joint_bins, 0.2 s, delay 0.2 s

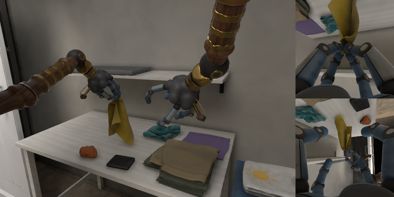R joints 92 102 -136 115 -13 32 18, 455 -429 309, 31 70 -64, -46 70 54, 110, tips 0 -65 179, 64 0 179, 0 65 179, -65 0 179. L joints 68 -39 -83 124 -26 -72 -68, 591 -87 295, 64 -21 -74, -28 84 -47, 5, tips 0 11 179, 13 -2 180, 1 -14 180, -16 0 178. Torso joints 545. Base. Camera -229 -728 545, 85 46 -25, 47 -88 -3

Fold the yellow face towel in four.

127 124 127 132 127 121 128 144 128 128 128 128 128 128 128 128 128 128 128 128 129 134 132 134 141 119 120 0 128 128 128 128 128 128 128 128 128 128 128 128 128 128 128 128
